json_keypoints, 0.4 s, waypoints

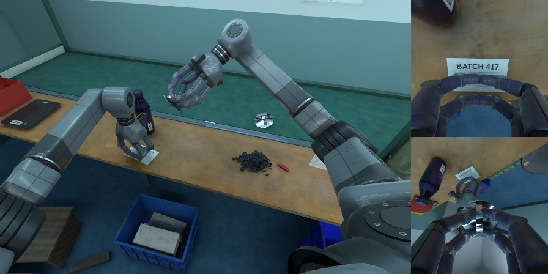R 664 -220 273, 3 79 -61, -99 -5 -11, 4, tips 22 -12 175, 22 11 174, -22 12 174, -22 -10 174. L 740 -53 13, 0 -1 -100, -83 -56 1, 0, tips 21 8 156, 22 -9 156, -22 -7 155, -22 6 155. Camera 123 -39 640, 64 -34 -69, -47 -88 0
{"right": {"points": [660.7, -315.7, 345.9, 676.5, -219.8, 274.5, 652.4, -220.9, 271.8], "thumb": [22.0, -12.1, 174.7], "index": [22.1, 11.4, 174.5], "middle": [-22.1, 11.6, 174.1], "ring": [-22.1, -10.5, 174.3]}, "left": {"points": [740.2, -51.8, 133.0, 731.9, -58.6, 13.0, 748.4, -47.4, 12.9], "thumb": [21.3, 8.3, 155.8], "index": [22.1, -8.7, 156.2], "middle": [-22.1, -6.8, 155.4], "ring": [-22.1, 6.0, 155.1]}}

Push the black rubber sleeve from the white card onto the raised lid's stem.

{"right": {"points": [660.0, -316.0, 346.4, 673.7, -220.2, 274.8, 653.9, -221.1, 272.6], "thumb": [22.8, -5.9, 171.7], "index": [22.1, 3.6, 172.2], "middle": [-22.1, 5.2, 171.7], "ring": [-23.1, -5.4, 173.2]}, "left": {"points": [739.3, -52.9, 127.9, 731.3, -60.1, 7.9, 748.3, -48.6, 7.9], "thumb": [22.1, -4.7, 146.7], "index": [22.1, 12.3, 141.1], "middle": [-22.1, 13.2, 141.3], "ring": [-22.1, -13.9, 141.2]}}
